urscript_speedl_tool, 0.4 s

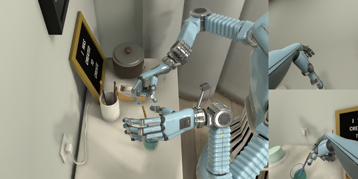R 36 1125 745, 9 65 -76, -99 0 -12, 21, tips 17 57 128, 16 120 128, 7 69 82, -9 63 72, -21 61 63. L 10 891 531, -79 39 48, 62 44 66, 108, tips 16 -23 126, 25 -155 127, 7 -155 127, -11 -156 122, -28 -156 103. Camera 1324, -1 82 58, 100 1 0

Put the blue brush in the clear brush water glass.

speedl(in_tool([0.047, 0.001, -0.130, 0.00, 0.00, 0.00]), a=5) # right
rq_move(208) # right
set_thumb([0.000, 0.000, 0.000]) # right
set_index([0.000, 0.000, 0.000]) # right
set_middle([0.000, 0.000, 0.000]) # right
set_ring([0.000, 0.000, 0.000]) # right
set_little([0.000, 0.000, 0.000]) # right
speedl(in_tool([0.000, 0.000, 0.000, 0.00, 0.00, 0.00]), a=5) # left
rq_move(0) # left
set_thumb([0.000, 0.000, 0.000]) # left
set_index([0.000, 0.000, 0.000]) # left
set_middle([0.000, 0.000, 0.000]) # left
set_ring([0.000, 0.000, 0.000]) # left
set_little([0.000, 0.000, 0.000]) # left
